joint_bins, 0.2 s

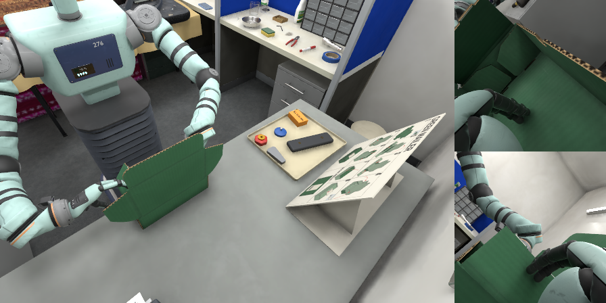R joints 39 33 -6 79 138 -90 -44, 538 -148 915, 8 69 -72, 8 72 69, 64, tips 12 1 104, 18 77 105, 4 78 105. L joints 65 29 -47 74 106 -78 -22, 549 16 833, 1 -2 -100, -6 100 -2, 81, tips 13 8 103, 18 -89 104, 4 -89 105. Torso joints 213. Base. Camera 970 -150 1484, -49 44 -75, 65 76 3

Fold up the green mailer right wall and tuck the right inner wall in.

136 131 114 135 105 134 142 206 128 128 128 128 128 128 128 128 128 128 128 128 128 128 128 128 221 128 128 128 128 128 128 128 128 128 128 128 128 128
